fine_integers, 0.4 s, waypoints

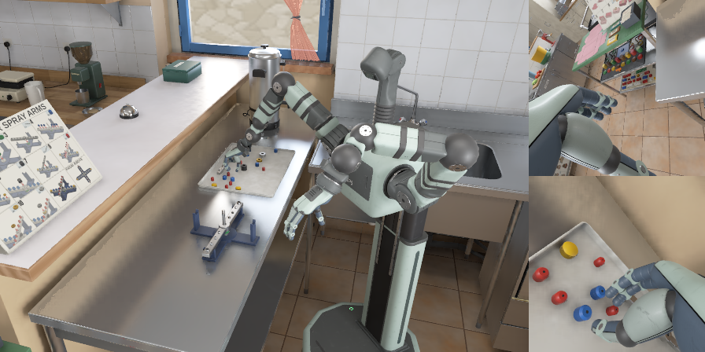R 348 -604 63, 0 1 -100, 70 -71 -1, 27, tips 12 20 105, 20 59 105, 5 59 106, -9 34 56. L 494 266 355, 0 0 -100, -100 0 0, 81, tips 13 10 103, 18 -89 104, 3 -89 105, -11 -90 102. Base. Camera 975 1039 1005, -38 -79 -49, -90 43 0
34774,-60388,6290,-29014,-11842,19,2681,1224,1971,10478,1979,5882,10505,495,5941,10573,-852,3389,5585,49384,26642,35452,22207,-22205,-24,8060,1260,1028,10332,1775,-8899,10427,337,-8949,10526,-1057,-9013,10209,0,0,0

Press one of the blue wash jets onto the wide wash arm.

35098,-60182,4619,-29119,-11734,-62,2687,1210,1941,10481,1953,5876,10589,492,5937,10577,-852,3311,5531,49370,26687,35447,22208,-22204,-3,8060,1260,1028,10332,1776,-8899,10427,337,-8949,10526,-1057,-9013,10209,-1,-4,0
